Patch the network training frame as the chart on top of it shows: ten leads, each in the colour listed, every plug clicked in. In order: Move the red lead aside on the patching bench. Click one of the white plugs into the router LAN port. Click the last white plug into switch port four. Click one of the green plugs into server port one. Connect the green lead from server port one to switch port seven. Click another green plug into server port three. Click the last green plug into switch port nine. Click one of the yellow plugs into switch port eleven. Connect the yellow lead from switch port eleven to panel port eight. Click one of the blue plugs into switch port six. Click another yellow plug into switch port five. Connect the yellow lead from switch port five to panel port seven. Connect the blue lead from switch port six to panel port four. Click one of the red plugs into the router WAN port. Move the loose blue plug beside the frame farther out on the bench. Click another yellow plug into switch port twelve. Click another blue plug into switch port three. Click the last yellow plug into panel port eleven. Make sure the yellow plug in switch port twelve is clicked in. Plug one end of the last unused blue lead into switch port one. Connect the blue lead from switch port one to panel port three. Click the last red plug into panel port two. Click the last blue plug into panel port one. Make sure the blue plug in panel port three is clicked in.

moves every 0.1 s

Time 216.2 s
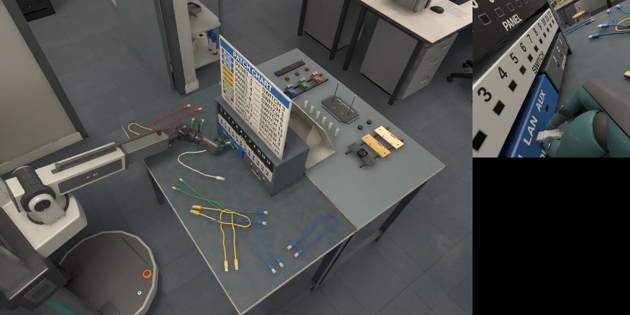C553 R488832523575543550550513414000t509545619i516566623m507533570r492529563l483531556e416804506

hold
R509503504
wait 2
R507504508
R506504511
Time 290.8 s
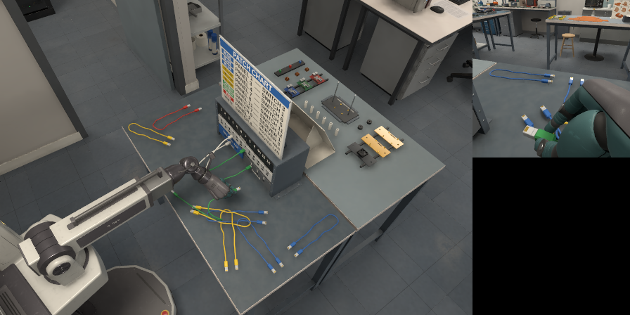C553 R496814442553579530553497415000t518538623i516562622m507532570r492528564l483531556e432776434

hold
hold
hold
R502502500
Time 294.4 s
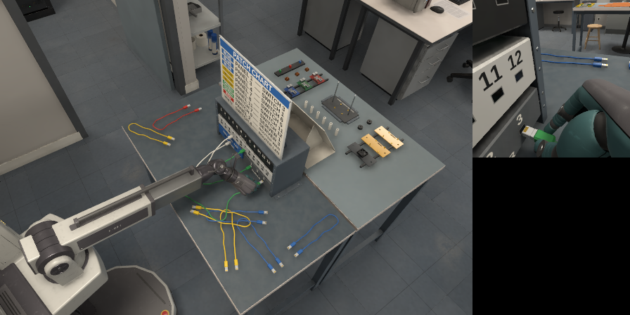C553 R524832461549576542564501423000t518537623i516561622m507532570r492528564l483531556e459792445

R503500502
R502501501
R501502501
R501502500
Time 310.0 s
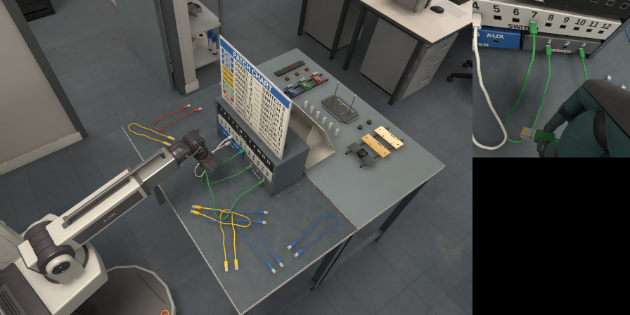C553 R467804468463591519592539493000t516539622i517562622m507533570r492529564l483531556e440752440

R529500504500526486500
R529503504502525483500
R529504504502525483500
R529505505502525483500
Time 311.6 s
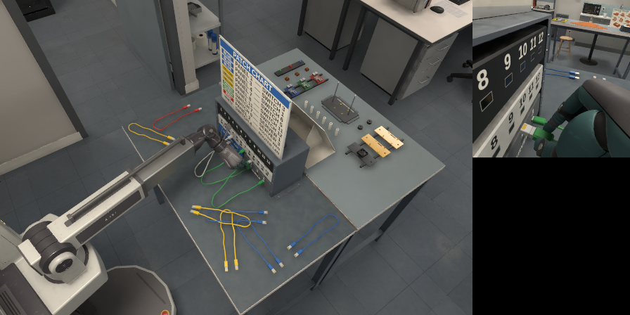C553 R509813478549585521550492414000t519538622i516562622m507533570r492529564l483531556e451774472

hold
Rt500512496
hold
R502500501500498501500
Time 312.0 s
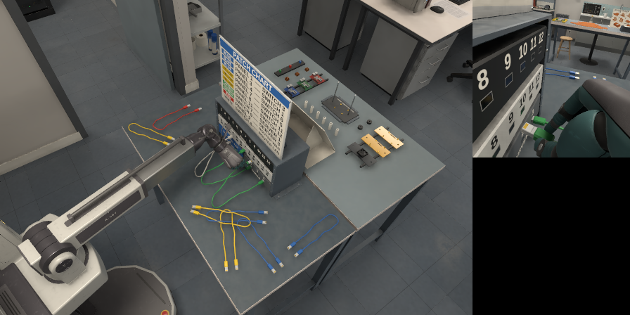C553 R509813478548585521551492414000t519538623i516562622m507532569r492529564l483531556e451774472

R504501502500496502500
R506501502501495502500
R506501502501494503500
R505500503501495502500
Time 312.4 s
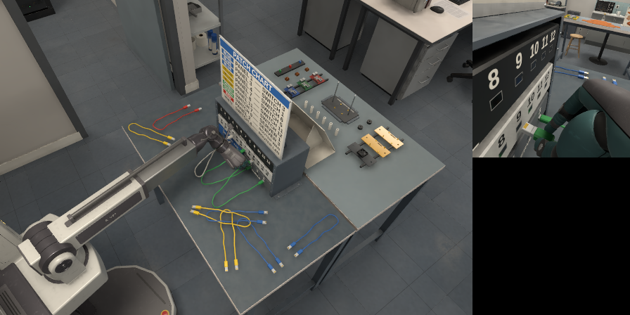C553 R511814479544586525557495418000t519538623i516562622m507532569r492529564l483531556e453774470

R504499502500498501500t499511495
R502500502
R501502502
R501503500
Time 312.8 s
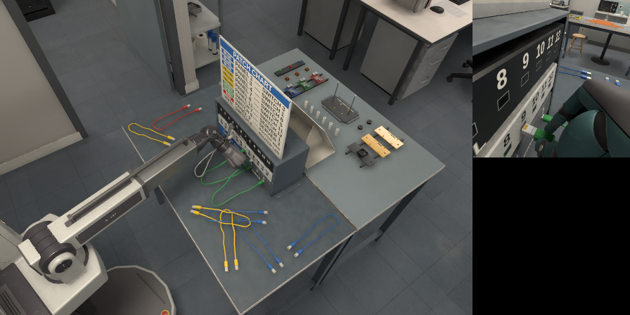C553 R512814480543587526558495419000t518538622i516562622m507532569r492529564l483531556e454773470

R502502498
R503500498
R502498500
R501496501
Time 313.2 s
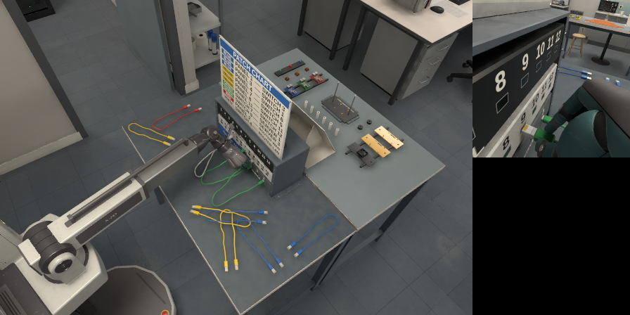C553 R513814479543587526558495419000t517538622i516562622m507532569r492529564l483531556e454774470

R500497503
hold
R500502502
R502504500t501514495i503484496
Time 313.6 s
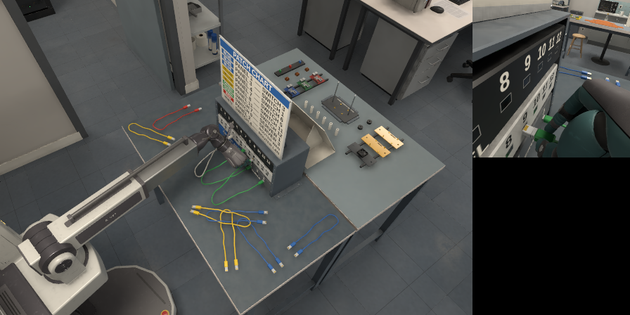C553 R512814480543587526558495419000t517538622i516562622m507532569r492529564l483531556e454773471

R503503499t500513495i502486496
R503501499t501516494i502483495
R503500501t502520492i503481494
Rt504523490i504478492
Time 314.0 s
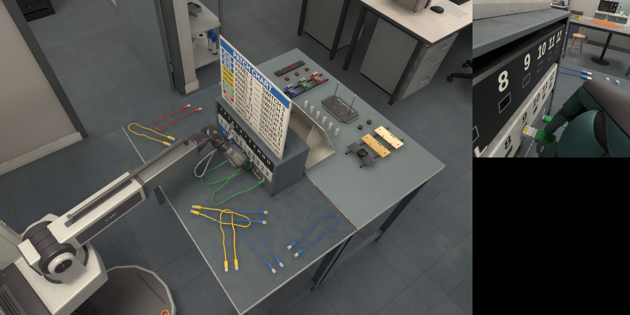C553 R513814480543587526558495419000t516538622i516561622m507532569r492529564l483531556e455774470

R502500501t505526488i505475491
R502500501t505528486i505472489
hold
hold
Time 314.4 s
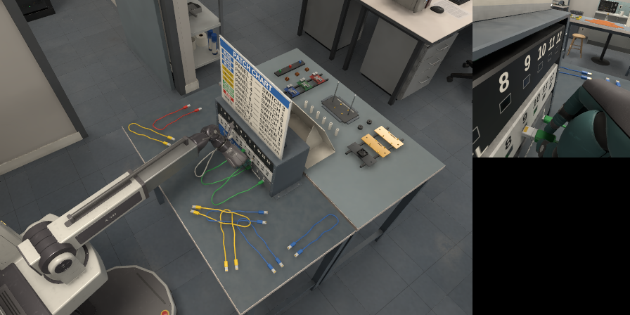C553 R513814480543587526558495419000t516538622i516561622m507532569r492529564l483531556e455773470

hold
R500501499
R497501498
R496500497t503525488i504476491
R496500496t502516493i503485495
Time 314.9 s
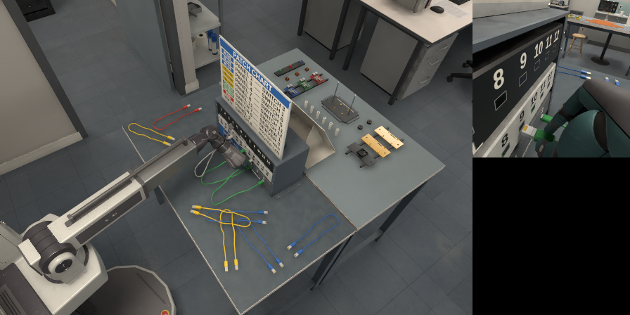C553 R512814479543587526558495419000t517538622i516561622m507532569r492529564l483531556e453773469

Rt501512495i501489497
hold
hold
hold
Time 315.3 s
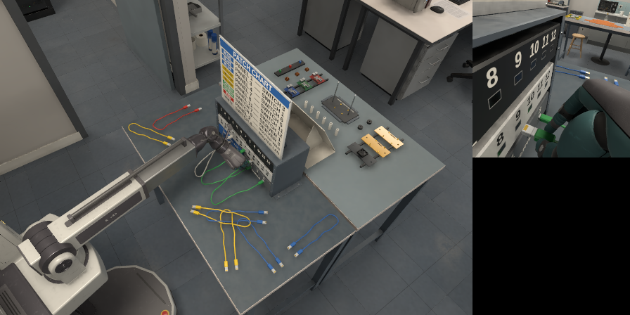C553 R511814479543587526558495419000t517538622i516562622m507532569r492529564l483531556e453773469

hold
R500499498503503502500
R500498497506506503500
R501499497504505502500
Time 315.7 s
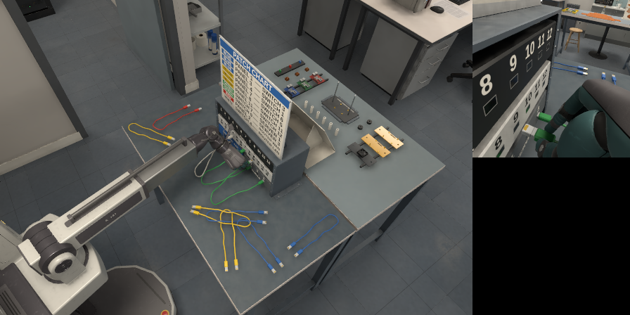C553 R511814478542586528554500416000t517538622i516562622m507532569r492529564l483531556e454772468

hold
R501500500
hold
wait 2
R502500502
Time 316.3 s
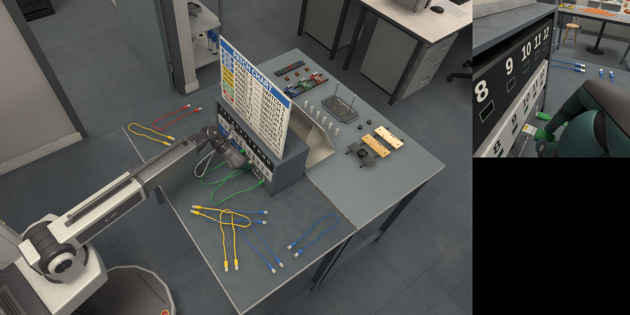C553 R511813478542586528553501415000t517538622i516562622m507532569r492529564l483531556e454772469

R503500504
R502500503
hold
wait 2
R501500501
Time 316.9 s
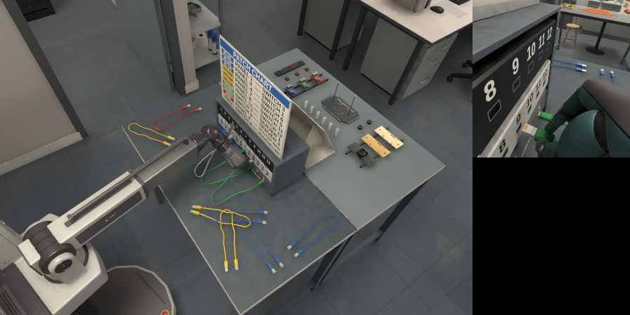C553 R511813479542586528553501415000t517538622i516562622m507532569r492529564l483531556e455772470

R502500502
R503500503
R503499503
R502499502
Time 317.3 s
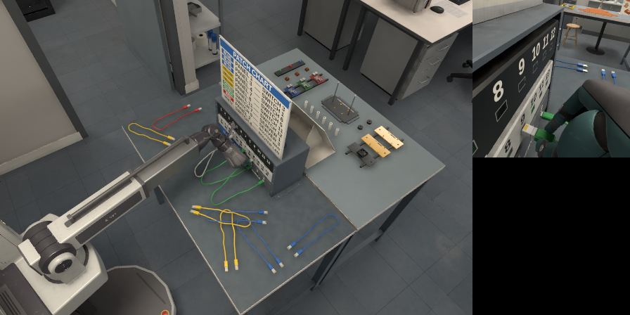C553 R512813480542586528553501415000t517538622i516562622m507532569r492529564l483531556e456772471

R501501501
R501502501
R502502500
R503502498
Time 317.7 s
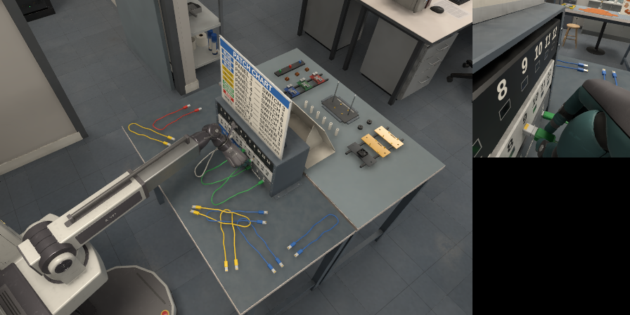C553 R512814481542586528553501415000t517538622i516562622m507532569r492529564l483531556e456772471

R503500498
R502497500
R500496502
R500497503
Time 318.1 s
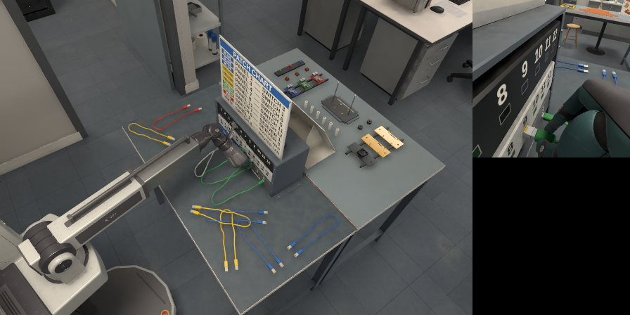C553 R513813480542586528553501415000t516538622i516562622m507532569r492529564l483531556e456771471

R500500503
R501503501
R503504500t501514495i502484496
R503502499t501517493i503481494
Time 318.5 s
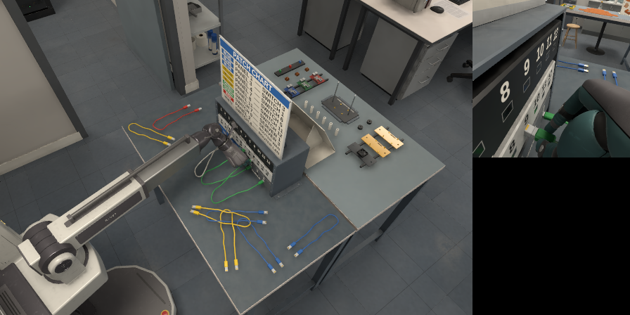C553 R513814481542586528553501415000t516538622i516562622m507532569r492529564l483531556e456772472

R503500500t503520491i504478493
R503499501t503524489i504476491
R502499501t504527487i505474490
Rt504528486i503471488
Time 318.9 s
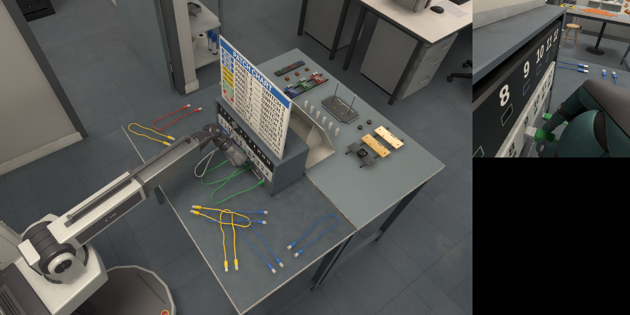C553 R513813480542586528553501415000t516539622i518561622m507532569r492529564l483531556e457772471

Rt504527486
Rt504525488i505475490
R501500500501499499500t505532483i506468485
R502500500502498497500t507538476i509461479
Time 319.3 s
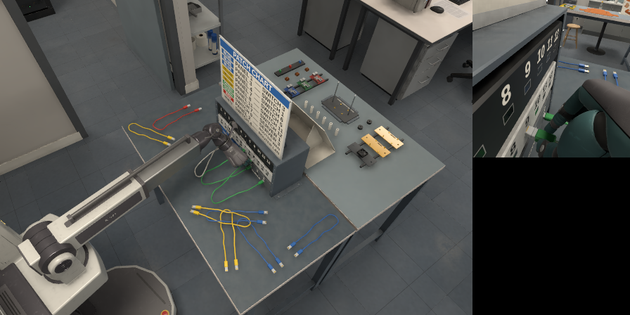C553 R513813481542586528553502415000t516538622i516561622m507532569r492529564l483531556e456772471

R502499500503497492500t507539475i509460478
R501501500509498483500
R500503500516500474500
R499504499520501471500t507536478i508463481
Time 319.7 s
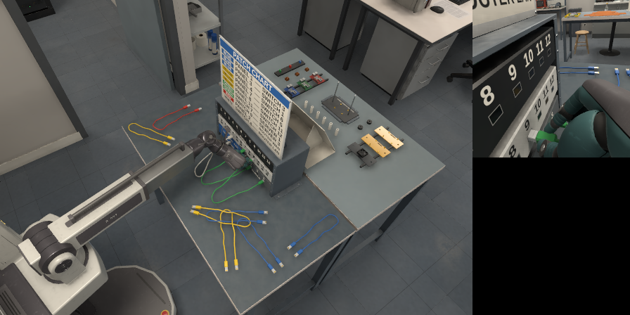C553 R514813481556574537555500417000t515539622i516561622m507532569r492529564l483531556e448780465

R499504500520500473500t508533482i507466484
R501503501514500483500t507526487i505474489r500500498
R503500503507501495500t504526487i504479493
R504499504503502501500t505530484i505475491
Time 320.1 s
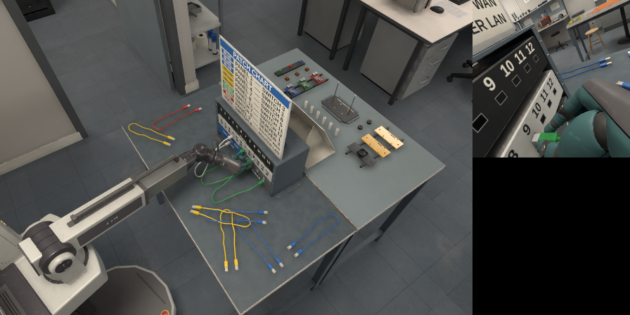C553 R514813481575542551555503416000t514539622i517562622m507532569r492529564l483531556e442791461

R505499506503502502500t506534480i505469487
R504500507504502502500t507537478i505463483r499500499
R504501507503502502500t510539474i509458479
R505503506502501502500t510540472i509456477
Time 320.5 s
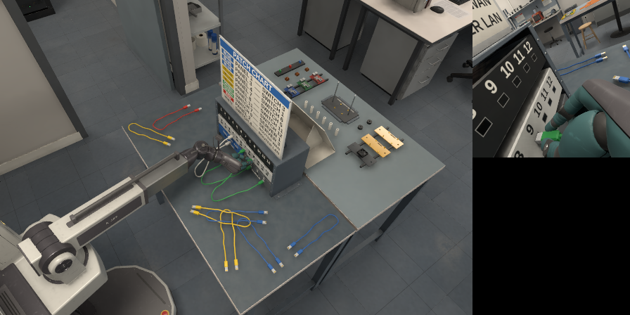C553 R514813482576542550551509415000t511542621i515564622m507533570r492529564l483531556e443790463

R507503505502501502500
R509502504502501502500
R509501503
R507500505501500501500
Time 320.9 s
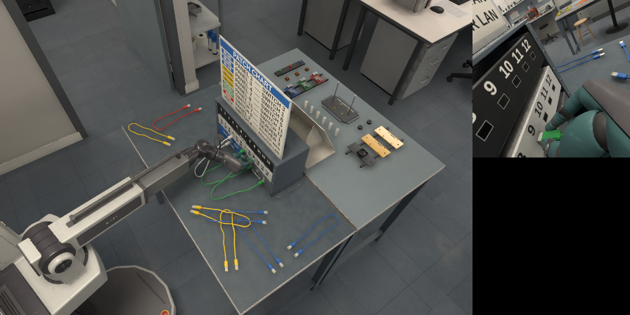C553 R515813483576542550550512414000t510543620i516565623m507533570r492529564l483531556e445789464

R506500507
R504501508
R503502509500499500500
R505502507
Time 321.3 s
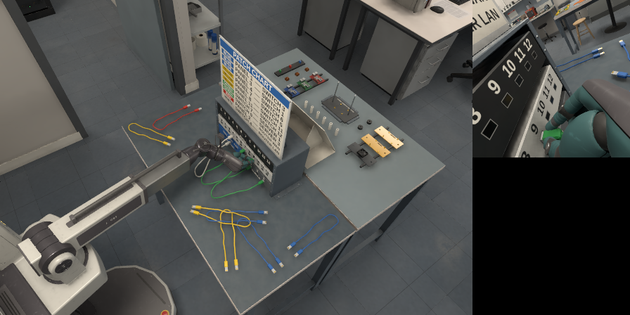C553 R516813484576542550549513414000t510545620i515566623m507533570r492529564l483531556e445789465

R506502504
R506502503
hold
hold
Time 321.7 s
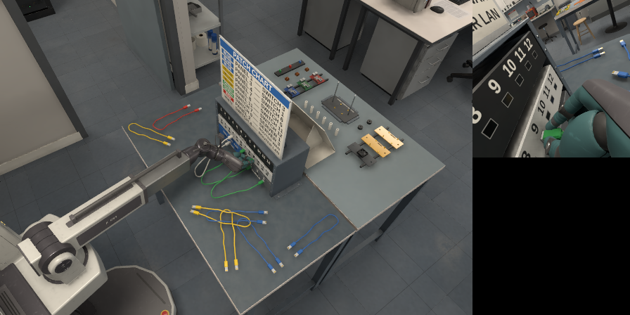C553 R516813484576542550549513414000t510545619i515566623m507533570r492529564l483531556e445789465

R504502500495496497500
R503502497490493494500
R501502496492495496500
R499501496
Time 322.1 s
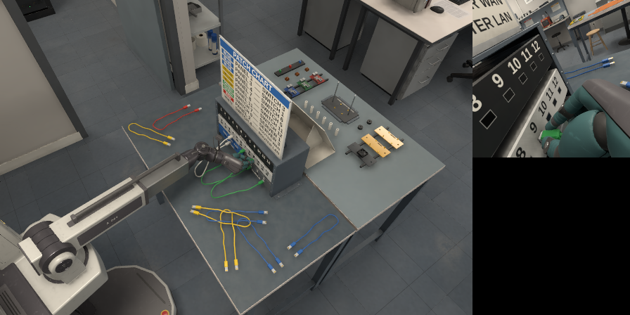C553 R515813483575543551555502417000t512544620i516566623m507533570r492529564l483531556e444791462

hold
hold
R500499497t510537474i509455477m500499500r500500499
Rt507527484i506464486m500500503r500500503l501500503
R499499496t504504496i502485496m499502510r500501509l500500505
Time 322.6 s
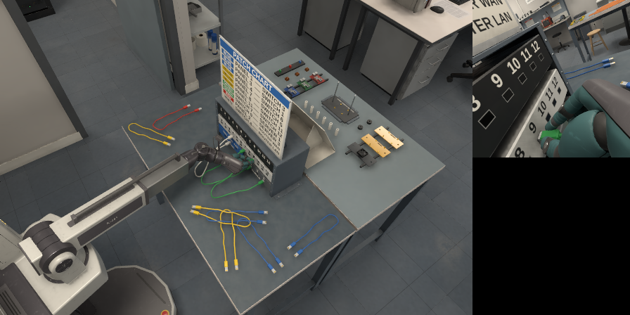C553 R515813483575543551556502417000t513543621i516565623m507533570r492529565l483531557e443791462

R498498496t502487501i499501500m499502511l500500508
R497497496t502485501i499504501m500501508l499502513
R495495495t502487501i499506501m500501503r499502507l499501509
R489490490499498500500t501493500i500503500m500501503r500501503l500500505
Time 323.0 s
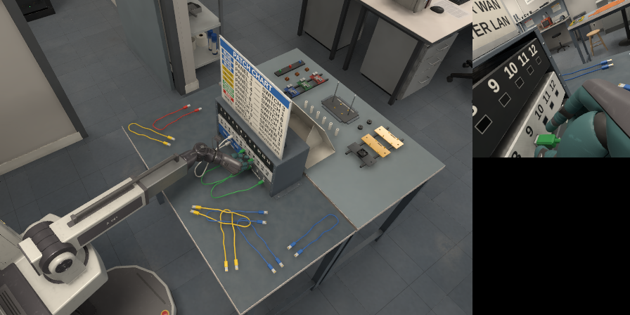C553 R514812481575543551555501417008t515528622i515567623m507534581r492530575l482532568e442790460

R482486484498494502500t500499500m500501503r500501503l500501502
R479494476494482505500m500501503
R480504471491471507500m500501503l500501501
R482508472490469507500
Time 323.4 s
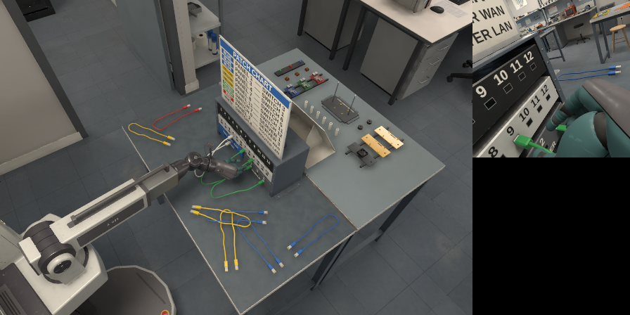C553 R506810474562550561570499429010t515527622i515568623m507536584r492531578l482532570e435785441

R483508477490472507500m500501502
R485508479491473506500
R487508480492474504500
R489508481493475502500
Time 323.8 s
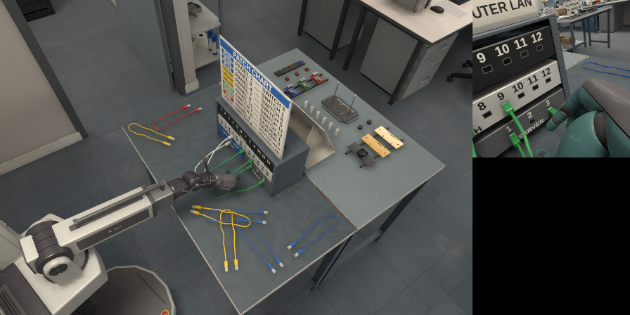C553 R496814463526564572595498468010t515527622i515568623m507537586r492531578l482532570e436782420

R489509481493475501500
R488510480495473500500
R487511480496471499500
R485512479497468498500
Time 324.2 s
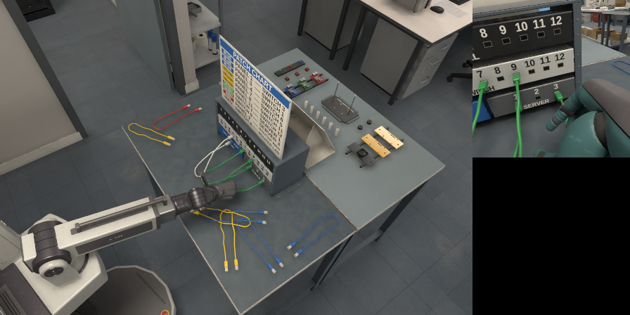C553 R490819454498571571600496506010t515527622i515568623m507537586r492531578l482532570e441784404

R483514476497464498500
R482514475497462498500
R483514474497460499500
R484514474496460500500
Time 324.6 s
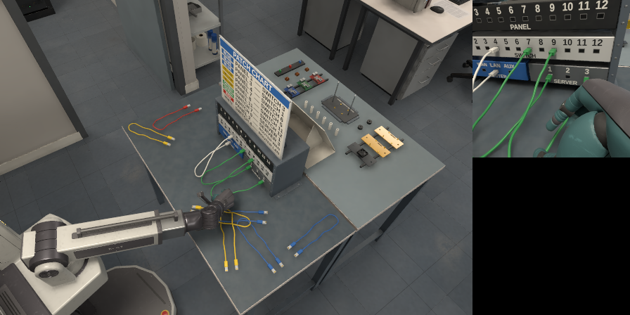C553 R481824444470575559586494551010t515527622i515568623m507537586r492531578l482532570e453788390

R484515475495460500500
R484515477495462500500
R485514480496467500500
R489511486497476501500
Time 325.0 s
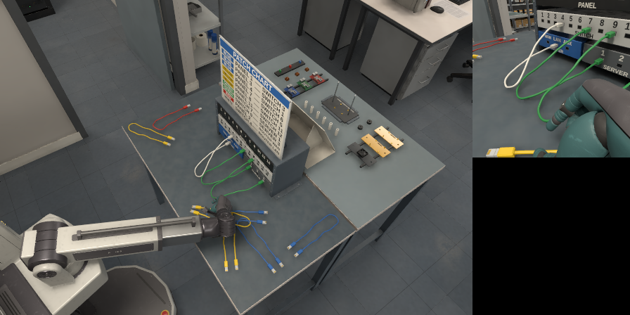C553 R473831432446579529545498589010t515527622i515568623m507537586r492531578l482532570e467791387

R496505493499488501500
hold
hold
R501501501499499500500
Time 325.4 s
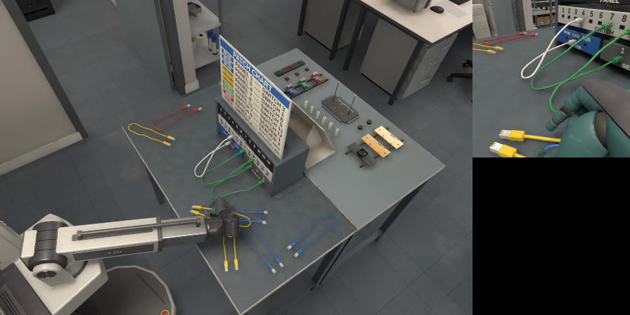C553 R471833429442579519531499595010t515527622i515568623m507537586r492531578l482532570e470792387

hold
hold
hold
R493505508499497497500
